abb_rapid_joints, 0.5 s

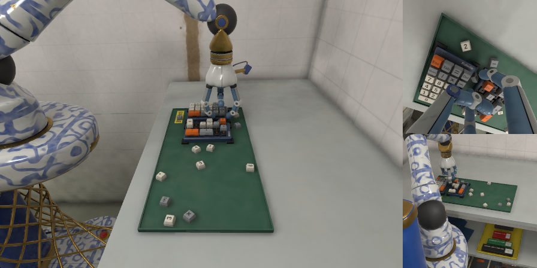R joints -36 49 -33 82 28 58 87, 585 140 43, 0 -1 -100, 0 -100 1, 40, tips 0 28 101, 25 14 147, -24 14 147. Torso joints 498. Base. Camera 554 -497 372, -4 84 -54, 100 3 -3
MoveAbsJ [-35.8,48.6,-33.2,81.6,28.2,58.4,86.8], vmax, fine, tool0;
g_MoveTo 40.3;
Set_thumb [0.0,28.5,101.4];
Set_index [24.6,14.2,146.8];
Set_middle [-23.9,13.7,146.6];
Set_torso [497.5];
Set_base [0.0,0.0,0.0];

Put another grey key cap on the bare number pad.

MoveAbsJ [-35.5,49.6,-32.6,82.1,28.7,56.8,86.4], vmax, fine, tool0;
g_MoveTo 40.2;
Set_thumb [0.0,28.4,101.6];
Set_index [23.9,13.5,146.7];
Set_middle [-23.5,13.6,146.5];
